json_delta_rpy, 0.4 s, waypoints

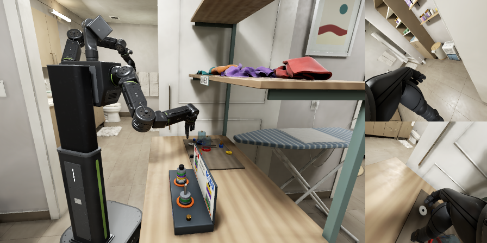R 237 -512 108, 0 0 -100, 95 32 0, 66, tips 13 0 105, 20 78 105, 6 79 106, -8 34 55, -18 33 50. L 473 32 492, 0 0 -100, -100 0 0, 81, tips 13 10 103, 18 -89 104, 3 -90 105, -11 -90 102, -24 -88 86. Base. Camera -781 -802 493, 92 29 -27, 31 -95 2

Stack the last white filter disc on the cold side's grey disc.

{"right": {"position": {"x": 76.5, "y": -8.8, "z": -42.0}, "rotation": {"roll": -0.4, "pitch": -0.1, "yaw": 16.7}, "grip": 0.81, "thumb": {"thumb_x": 0.1, "thumb_y": -0.3, "thumb_z": -0.1}, "index": {"index_x": 0.0, "index_y": 0.2, "index_z": 0.0}, "middle": {"middle_x": 0.0, "middle_y": 0.2, "middle_z": 0.0}, "ring": {"ring_x": 0.0, "ring_y": 0.0, "ring_z": 0.1}, "little": {"little_x": 0.2, "little_y": 0.0, "little_z": 0.0}}, "left": {"position": {"x": -0.8, "y": 0.2, "z": 0.3}}, "base": {"forward": 0.2, "left": 0.2, "turn_left": 0.0}}
